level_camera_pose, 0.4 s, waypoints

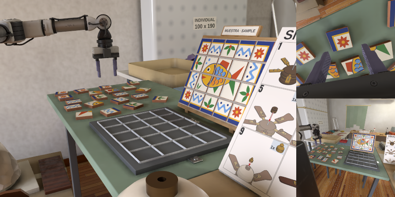R -192 215 1231, 0 100 -1, 95 0 31, 60. Base. Camera 285, -1 26 96, 100 4 0
R452554558500600499595500531060 B500500500

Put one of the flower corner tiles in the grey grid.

R452554560500600500594500533060
